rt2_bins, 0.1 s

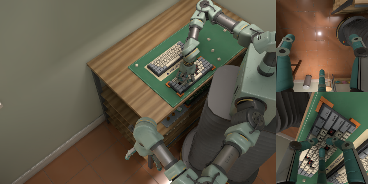R 357 -141 50, 0 0 -100, 87 -49 0, 25, tips 0 -21 147, 18 10 146, -18 10 146. L 402 434 245, 0 0 -100, 0 -100 0, 142, tips 0 82 147, 71 -41 147, -71 -41 147. Base. Camera 257 825 1386, 21 -50 -84, -94 -34 -4

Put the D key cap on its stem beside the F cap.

0 130 127 130 128 128 128 226 128 128 128 128 128 128 128 128 128 128 128 128 128 128 128 0 128 128 128 128 128 128 128 128 128 128 128 128
